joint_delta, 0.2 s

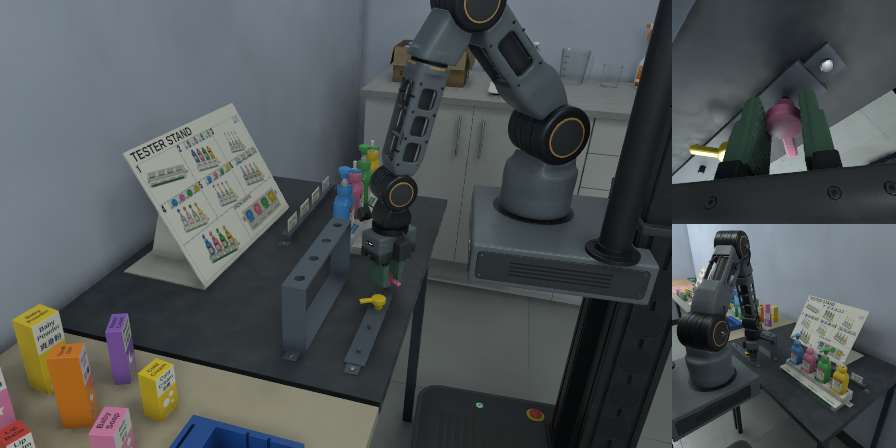R joints -31 35 132 -1 12 72, 333 165 36, 0 0 -100, -64 -77 0, 25. Torso joints 545. Base. Camera 229 1121 609, 19 -88 -44, -97 -22 2

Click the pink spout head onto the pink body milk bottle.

R524451513502536456492 B500500500
